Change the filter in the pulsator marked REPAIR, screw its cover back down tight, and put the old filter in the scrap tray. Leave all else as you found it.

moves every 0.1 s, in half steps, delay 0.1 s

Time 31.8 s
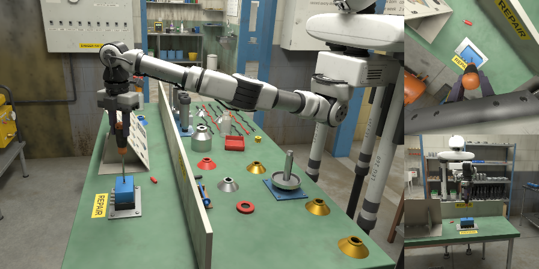C523 R439594467500600500596500472031e527557463

R499506498500374500500
R498506499500374500500
R498506499500374500500
R498506499500374500500
R499506498500374500500
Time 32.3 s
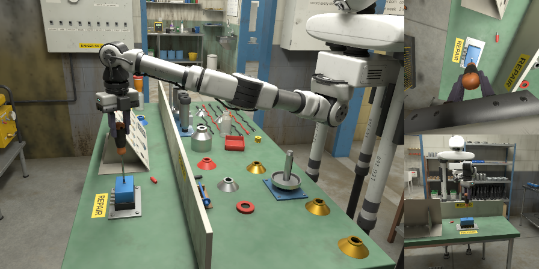C523 R439594467500600500569500572031e527557463

R499506498500374500500
R500506500500374500500
R500506500500374500500
R500506500500374500500
R498506499500374500500
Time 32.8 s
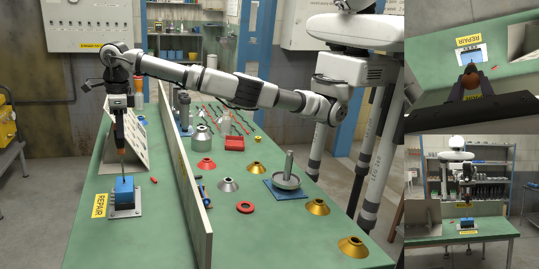C523 R439594467500600500467500594031e527556463

R498506499500374500500
R500506500500374500500e499504496
R500506500500376500500
R500506500500376500500
R498506499500374500500
